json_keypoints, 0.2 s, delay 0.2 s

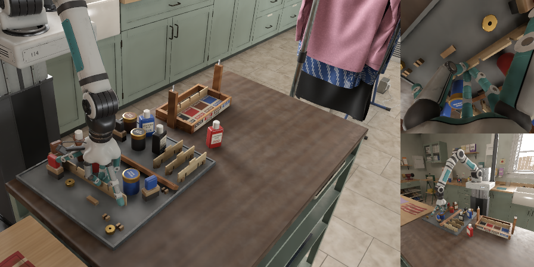R 567 -167 929, -5 -2 -100, -1 100 -2, 6, tips 0 -10 147, 122 -40 119, 7 9 147, -7 9 148, -111 -36 131. Base. Camera 1215 -725 1683, -43 70 -57, 82 57 9
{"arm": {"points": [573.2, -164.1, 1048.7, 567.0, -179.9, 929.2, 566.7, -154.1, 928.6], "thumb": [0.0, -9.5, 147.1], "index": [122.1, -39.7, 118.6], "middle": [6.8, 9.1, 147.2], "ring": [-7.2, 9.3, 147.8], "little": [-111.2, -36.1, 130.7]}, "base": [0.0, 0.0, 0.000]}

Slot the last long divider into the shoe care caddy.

{"arm": {"points": [566.2, -165.6, 1043.9, 566.5, -175.6, 923.9, 566.4, -155.6, 923.9], "thumb": [0.0, -1.8, 143.1], "index": [112.1, -36.2, 129.1], "middle": [1.8, 3.2, 143.2], "ring": [-1.6, 2.2, 143.2], "little": [-110.2, -36.1, 131.7]}}
